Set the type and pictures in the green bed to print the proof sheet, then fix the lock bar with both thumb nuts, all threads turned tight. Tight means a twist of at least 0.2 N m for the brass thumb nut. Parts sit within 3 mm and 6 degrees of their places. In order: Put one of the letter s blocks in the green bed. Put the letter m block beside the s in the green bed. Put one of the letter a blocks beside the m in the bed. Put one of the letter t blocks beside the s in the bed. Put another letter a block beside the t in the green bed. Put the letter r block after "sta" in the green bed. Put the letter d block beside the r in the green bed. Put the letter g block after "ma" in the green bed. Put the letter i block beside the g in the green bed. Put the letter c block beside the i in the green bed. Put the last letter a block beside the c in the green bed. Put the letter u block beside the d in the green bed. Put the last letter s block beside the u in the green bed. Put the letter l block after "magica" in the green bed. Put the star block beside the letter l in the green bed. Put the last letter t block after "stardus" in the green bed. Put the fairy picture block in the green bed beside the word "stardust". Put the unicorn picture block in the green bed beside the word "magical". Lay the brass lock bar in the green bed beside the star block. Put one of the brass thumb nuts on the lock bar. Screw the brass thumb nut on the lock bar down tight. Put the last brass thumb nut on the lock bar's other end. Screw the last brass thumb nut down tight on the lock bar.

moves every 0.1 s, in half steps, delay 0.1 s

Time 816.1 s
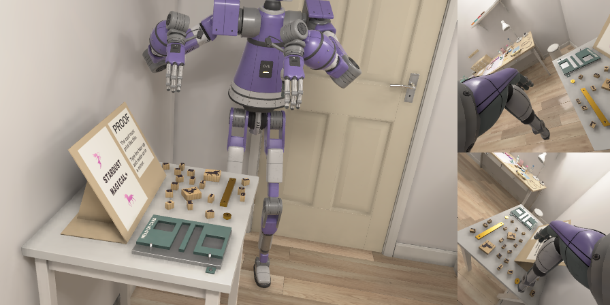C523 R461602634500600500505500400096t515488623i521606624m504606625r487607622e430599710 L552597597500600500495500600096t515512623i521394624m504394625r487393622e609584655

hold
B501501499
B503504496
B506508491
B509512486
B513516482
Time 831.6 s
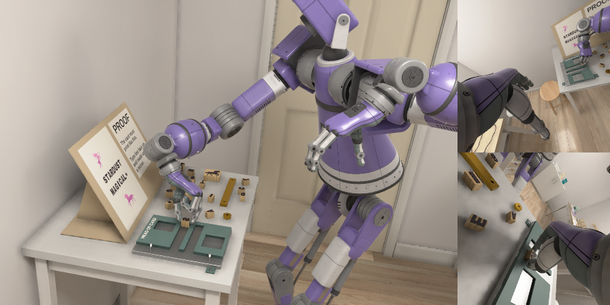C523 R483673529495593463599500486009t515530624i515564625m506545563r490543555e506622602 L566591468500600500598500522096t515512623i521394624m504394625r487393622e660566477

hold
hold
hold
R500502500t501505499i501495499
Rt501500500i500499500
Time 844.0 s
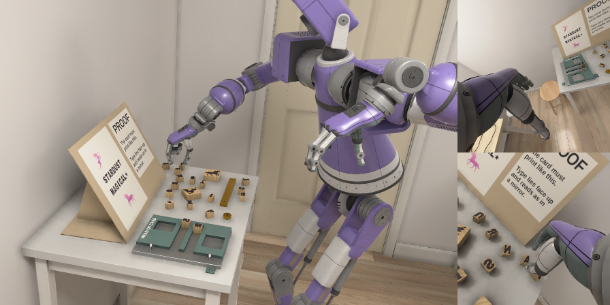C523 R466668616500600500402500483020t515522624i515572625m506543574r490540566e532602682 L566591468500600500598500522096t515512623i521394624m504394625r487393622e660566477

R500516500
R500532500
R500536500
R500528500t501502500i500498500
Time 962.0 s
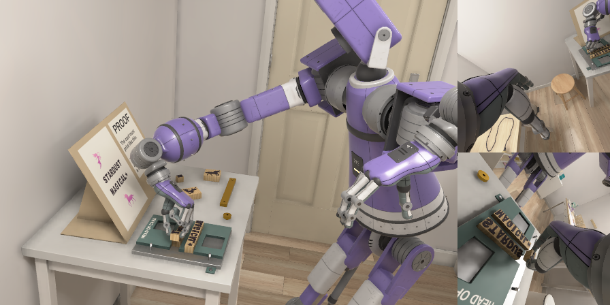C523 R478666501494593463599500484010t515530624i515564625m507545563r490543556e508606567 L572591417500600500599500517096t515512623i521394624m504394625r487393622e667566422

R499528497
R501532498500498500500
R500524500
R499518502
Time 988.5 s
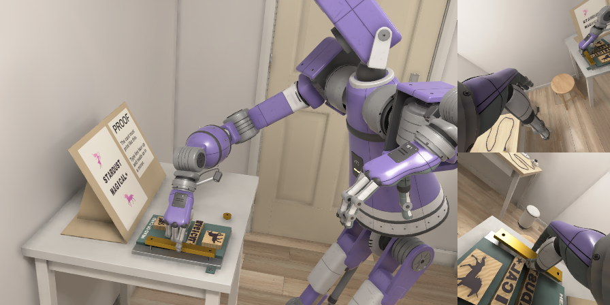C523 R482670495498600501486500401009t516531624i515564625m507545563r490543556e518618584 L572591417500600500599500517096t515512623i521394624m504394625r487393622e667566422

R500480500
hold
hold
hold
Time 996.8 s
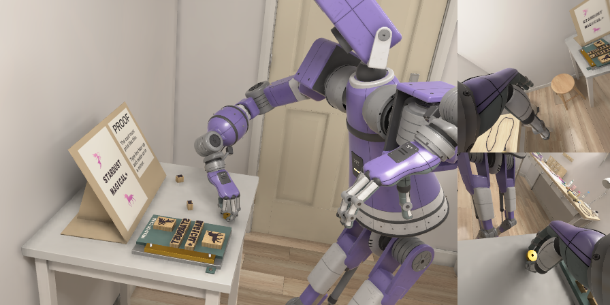C523 R512678549500600500559500419025t515526625i524566626m506567625r490540566e535605622 L572591417500600500599500517096t515512623i521394624m504394625r487393622e667566422

Rt500500499i500499500m500495500
R500498500t500504499i500497499m500498499
R500492500t501511497i499495498m500497498r500500498
R500482500t501514497i499494498m500497498r500500497
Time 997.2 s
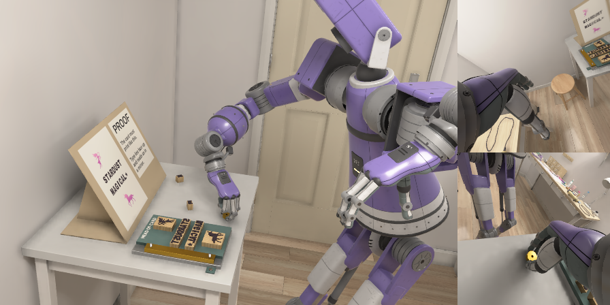C523 R512677549500600500559500419021t515527625i524563626m506563626r490540566e535605622 L572591417500600500599500517096t515512623i521394624m504394625r487393622e667566422

R500468500m500496498
R500458496t501511497i499494498r500500497e494476508
R496458476r500500497
R492468454
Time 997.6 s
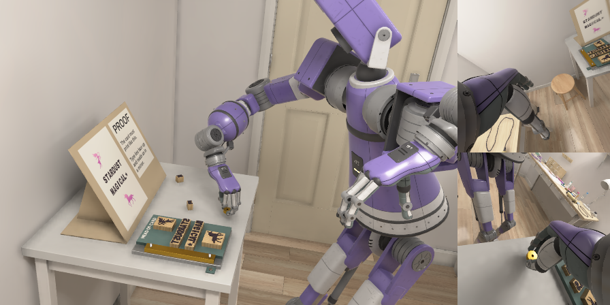C523 R512671548500600500559500419019t515530624i524562626m506564625r490540563e535602623 L572591417500600500599500517096t515512623i521394624m504394625r487393622e667566422

R486472424r500500497
R481474403
R480478392r500501497
R482484388
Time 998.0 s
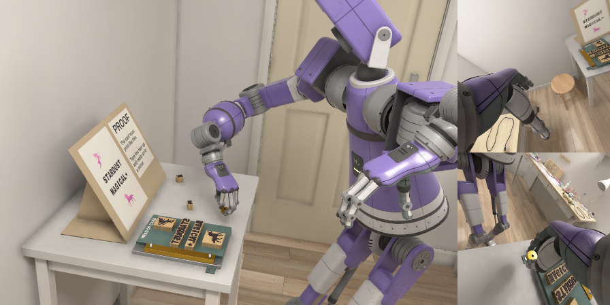C523 R510665534500600500559500419019t515529624i524562626m506564625r490540559e528607615 L572591417500600500599500517096t515512623i521394624m504394625r487393622e667566421

R481490390
R482496388t502512497i499493498r500501498
R482504388t502513497m499494498
R481512395t502514496i499492498r500501499e473512402
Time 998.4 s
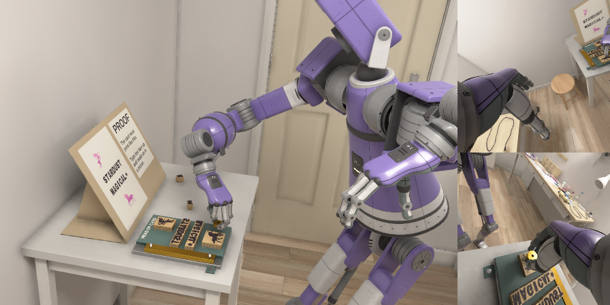C523 R505663511500600500559500419018t515530624i524562626m506564625r490541557e519614594 L572591417500600500599500517096t515512623i521394624m504394625r487393622e667566421

R484516416t502515496m500493498r500501499e481506421
R489516441
R496510471i498491497r500501500
hold
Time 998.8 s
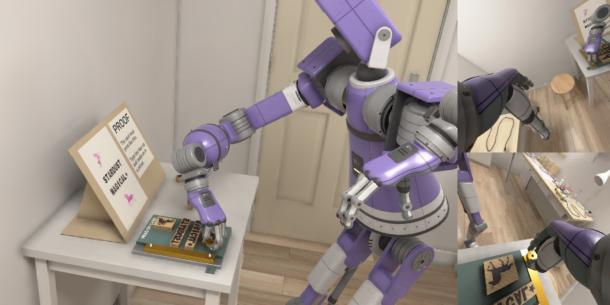C523 R502666493501600500559500419018t515530624i524562626m506563625r490543555e515616577 L572591417500600500599500517096t515512623i521394624m504394625r487393622e667566421

hold
hold
R500510500499500502500
R501518498498500504500
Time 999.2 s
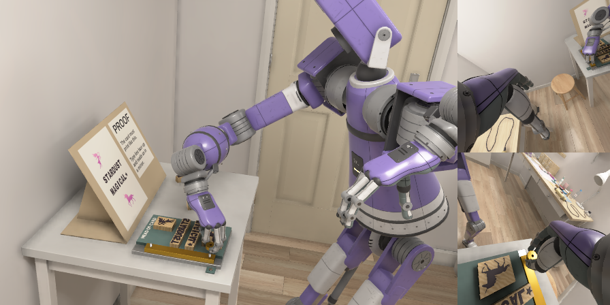C523 R502666492500600500559500419018t515530624i524562626m507563625r490543556e515616576 L572591417500600500599500517096t515512623i521394624m504394625r487393622e667566422

R501520498
R500516500
R500514500
R500510500
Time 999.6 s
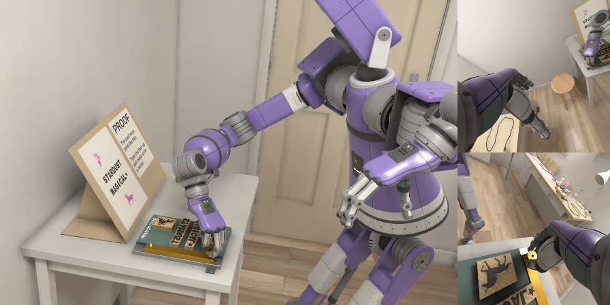C523 R502670492499600499559500419018t515530624i524562626m507563625r490543556e516618576 L572591417500600500599500517096t515512623i521394624m504394625r487393622e667566422

hold
R500504500
hold
hold
R500500500
hold
hold
hold
R500500500
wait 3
Ri499493498m499494497
R500502500t501507498i499496499m500497499
R500504500t500499500i499500500m501500500
Ri500501500m500501500
Rt500499500i500502500m500502500
Rt500498500i500502500m500503500
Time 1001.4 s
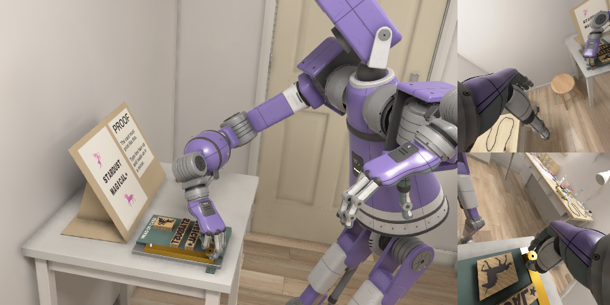C523 R502671491498600499559500419021t515527625i524563626m507564625r490543556e516618576 L573591417500600500599500517096t515512623i521394624m504394625r487393622e667566422

Rt500497500i500503500m500504500
Rt500495500i500506500m500506500r500498504
Rt500497500m500504500r500499505
Rr500499505
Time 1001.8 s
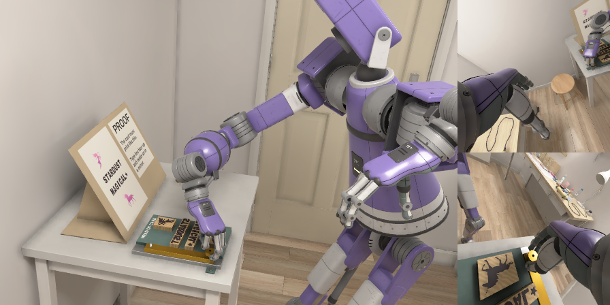C523 R502671492499600499559500419028t515525625i524566626m507568625r490543557e516618576 L572591417500600500599500517096t515512623i521394624m504394625r487393622e667566422

Rt500501500i500500499m500499500r500499505
R500500500501500498500t500498500i500503500m500502500r500499505
R502502496r500499504
R504504493501500498500
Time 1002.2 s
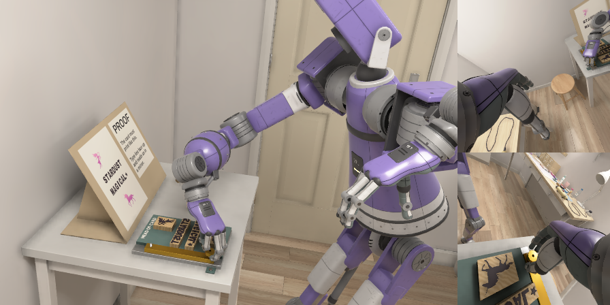C523 R502671492499600499559500419032t515523625i524570625m507570625r490541564e516618576 L572591417500600500599500517096t515512623i521394624m504394625r487393622e667566422

R506504492
R513502491
R523500494
R528500494
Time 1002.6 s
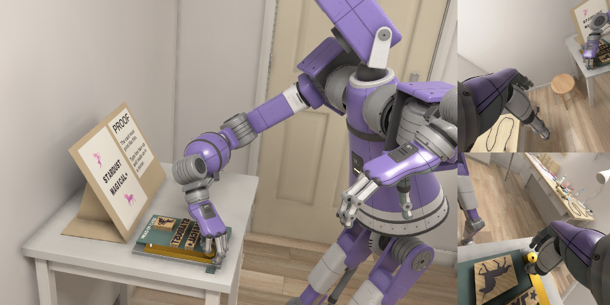C523 R504672490500600500559500419037t514520625i524572626m507572625r490541566e516619574 L572591417500600500599500517096t515512623i521394624m504394625r487393622e667566422

R527500491t502504499
R522500482t502507499
R519500476t502510499
R510500471t499512499
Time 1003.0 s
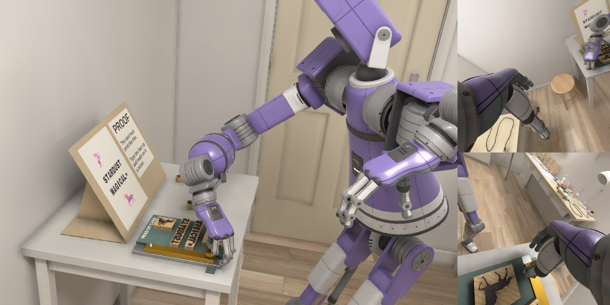C523 R508672489500600500559501419044t516514625i524573626m507572625r490541566e517620574 L572591417500600500599500517096t515512623i521394624m504394625r487393622e667566422

R495498469t496512499
R482498478t495508499
R471498490
R472500502t495499500
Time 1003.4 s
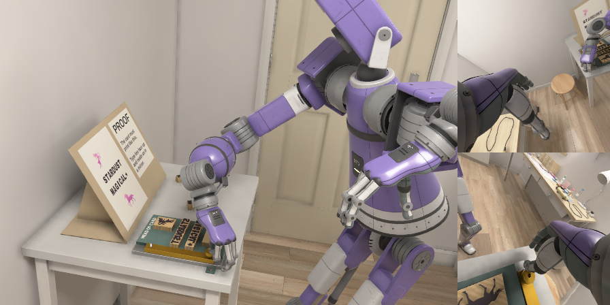C523 R509672483500600500559500419030t518528624i524573626m507572625r490541566e517620569 L573591417500600500599500517096t515512623i521394624m504394625r487393622e667566421

R475502510t496494501
R479504519t496490501
R486504524t498487502
R495504529t501485502
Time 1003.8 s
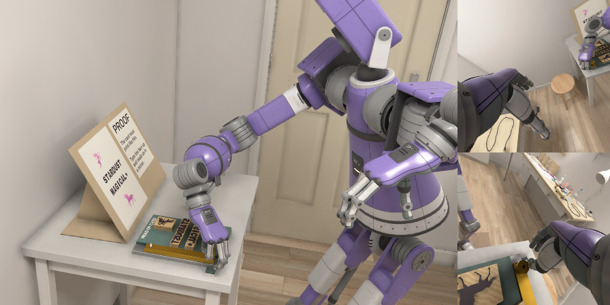C523 R504671484500600499559500419024t512533622i524573626m507572625r490541566e516619569 L573591417500600500599500517096t515512623i521394624m504394625r487393622e667566421

R505504527t504485502
R515502523t508488502
R523502516t510494501
R524500505t508499501
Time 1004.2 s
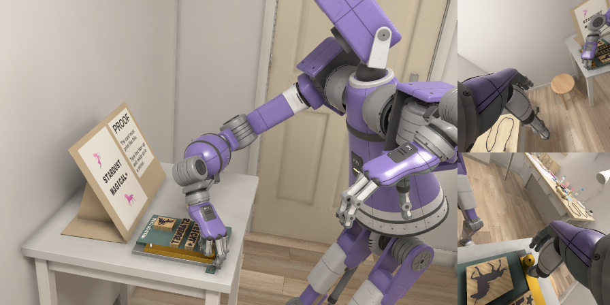C523 R504672489499600500559500419042t510516624i524573626m507572625r490541566e516619573 L572591417500600500599500517096t515512623i521394624m504394625r487393622e667566422

R521500495t505503500
R518500487t503505500
R515500478t501506500
R508500475t498507500
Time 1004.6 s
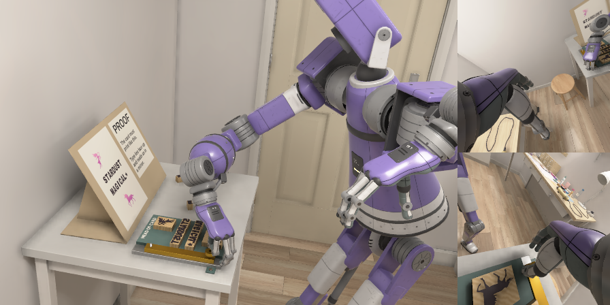C523 R508672488500600500559500419044t519514625i524573626m507572625r490541566e517620574 L572591417500600500599500517096t515512623i521394624m504394625r487393622e667566422

R495500473t496507499
R482500478t494508499
R470500488t492506499
R467500499t490501500
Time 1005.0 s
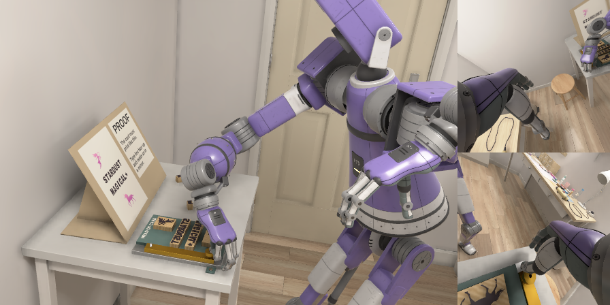C523 R509672484500600500559500419034t524523624i524573626m507572625r490541566e517621570 L573591417500600500599500517096t515512623i521394624m504394625r487393622e667566422

R470502512t488495501
R477504520t490490501
R483504525t493487502
R493504528t498484502
